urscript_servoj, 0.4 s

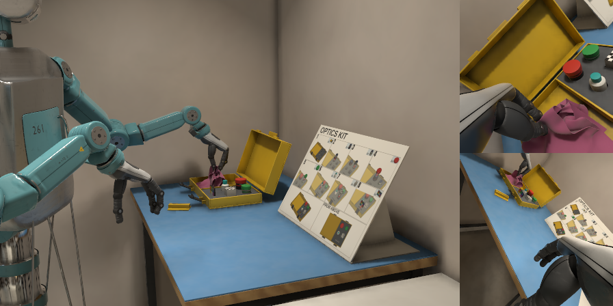R joints 33 39 -49 130 36 -77 19, 379 -96 124, 4 -2 -100, 70 71 1, 78, tips 15 0 124, 21 93 126, 4 93 125. L joints 25 36 15 75 30 -74 -5, 495 550 77, -8 -2 -100, -96 -28 9, 0, tips 15 -39 125, 22 -51 126, 2 -46 125. Torso joints 381. Base. Camera 708 -1186 480, -9 98 -19, 100 9 -3
servoj([0.5707, 0.6721, -0.8482, 2.2766, 0.6269, -1.3449, 0.3288]) # right
rq_move(48) # right
set_thumb([0.015, 0.000, 0.124]) # right
set_index([0.021, 0.093, 0.126]) # right
set_middle([0.004, 0.093, 0.125]) # right
servoj([0.4338, 0.6354, 0.2681, 1.3138, 0.5311, -1.2947, -0.0926]) # left
rq_move(255) # left
set_thumb([0.015, -0.039, 0.125]) # left
set_index([0.022, -0.051, 0.126]) # left
set_middle([0.002, -0.046, 0.125]) # left
set_torso([0.381])
set_base([0.000, 0.000, 0.0000])

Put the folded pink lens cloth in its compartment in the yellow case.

servoj([0.5704, 0.6725, -0.8479, 2.2770, 0.6277, -1.3445, 0.3288]) # right
rq_move(47) # right
set_index([0.021, 0.094, 0.126]) # right
servoj([0.6169, 0.6156, 0.1744, 0.9784, 0.5034, -1.1649, -0.1851]) # left
set_thumb([0.018, -0.064, 0.114]) # left
set_index([0.019, -0.034, 0.118]) # left
set_middle([0.005, -0.041, 0.121]) # left
set_base([0.000, 0.000, 0.0001])
